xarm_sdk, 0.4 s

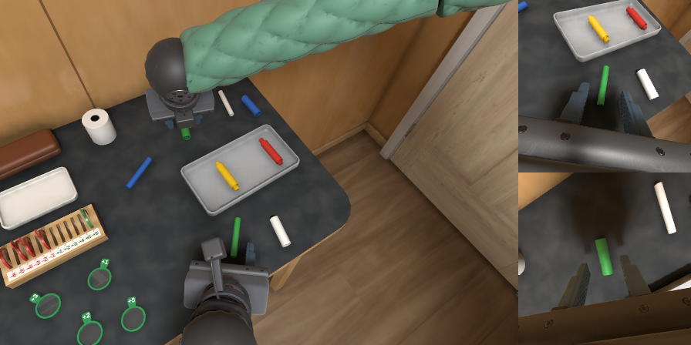R 832 -676 869, 16 -29 -94, -88 -47 0, 44. L 668 -434 870, 9 -76 -65, -99 -12 0, 43. Camera 632 -263 1419, 4 -51 -86, -98 -20 8
right.set_servo_cartesian([832.0, -675.9, 868.7, -179.9, -19.4, -62.0])
right.set_gripper_position(336)
left.set_servo_cartesian([668.3, -433.7, 869.5, 179.7, -49.8, -82.8])
left.set_gripper_position(333)

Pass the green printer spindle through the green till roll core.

right.set_servo_cartesian([834.7, -679.1, 868.3, -179.8, -19.8, -61.6])
left.set_servo_cartesian([667.6, -434.6, 869.1, 179.7, -49.8, -82.8])
